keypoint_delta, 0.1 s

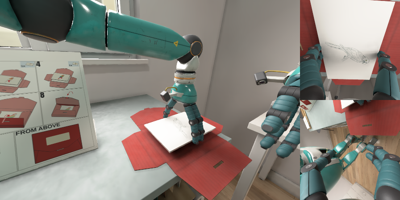R 210 119 150, -62 73 -30, 66 68 31, 80, tips 0 -49 146, 12 48 147, -12 48 147. L 101 206 317, 0 100 0, -50 0 87, 126, tips 0 77 144, 12 -76 146, -12 -76 146. Base. Head 0 20. Camera 969, 0 34 94, 100 0 0

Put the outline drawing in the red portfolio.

R500500500497497499503503501t500500500i500500500m500500500 L501501501502500496498500504t500489504i500508503m500508503 B500500500
